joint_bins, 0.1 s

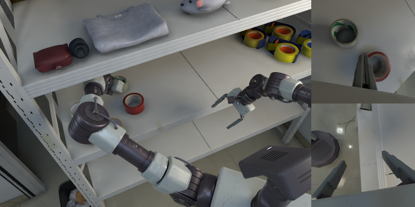R joints 119 -1 -119 81 -24 42 -132, 490 178 915, -19 51 -84, 54 76 35, 104. L joints 7 122 -26 82 -36 40 101, 440 646 969, 53 -9 -84, -4 -100 8, 0. Torso joints 558. Camera -228 143 1816, 58 29 -76, 38 -92 -6

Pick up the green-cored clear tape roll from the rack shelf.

125 129 132 128 129 125 134 255 105 128 142 109 133 134 129 0 128
